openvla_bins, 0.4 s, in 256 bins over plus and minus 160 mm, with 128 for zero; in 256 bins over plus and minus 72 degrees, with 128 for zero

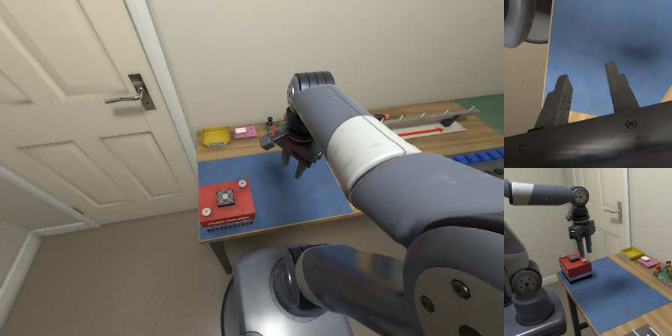R 108 1 529, 1 60 80, -66 -60 46, 38. Base. Camera 624, 0 -60 -80

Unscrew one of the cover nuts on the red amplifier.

56 151 120 128 148 155 89 128 128 128
